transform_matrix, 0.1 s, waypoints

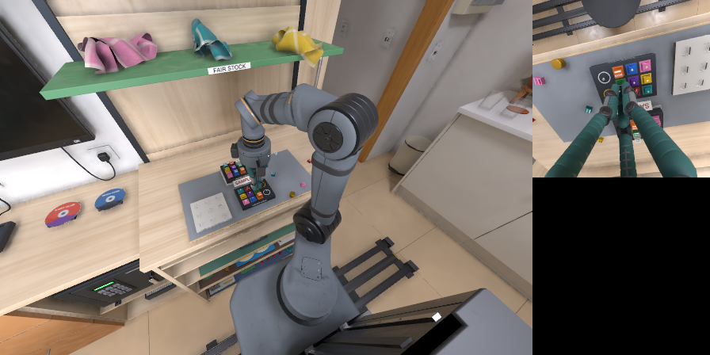R 417 -6 67, 0 1 -100, -54 84 1, 8. Base. Head -24 48. Camera 12 136 581, 61 -28 -74, -41 -91 0
matrix: -0.842 -0.540 -0.002 0.417 -0.540 0.842 0.008 -0.006 -0.003 0.008 -1.000 0.067; gripper: 0.008
base: 0.000 0.000 0.000
head: -0.423 0.833

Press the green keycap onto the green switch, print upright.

matrix: -0.842 -0.540 0.004 0.417 -0.540 0.842 0.004 -0.006 -0.006 0.001 -1.000 0.049; gripper: 0.009
head: -0.420 0.834
